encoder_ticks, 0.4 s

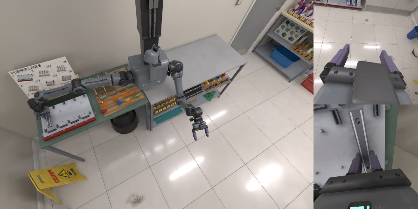R joints -3 101 -97 27 27 64 -74, 59 -962 913, 2 -14 -99, 16 -98 14, 27. L joints 33 2 -9 105 20 -87 -11, 675 219 998, 78 0 -62, 0 -100 0, 94. Torso joints 307. Base. Camera 852 -268 2075, -46 20 -87, 33 94 4
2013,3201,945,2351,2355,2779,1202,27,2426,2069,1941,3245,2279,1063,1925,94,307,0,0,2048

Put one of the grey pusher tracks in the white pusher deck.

2020,3188,938,2346,2346,2772,1198,0,2425,2069,1941,3245,2279,1063,1924,94,307,0,0,2048
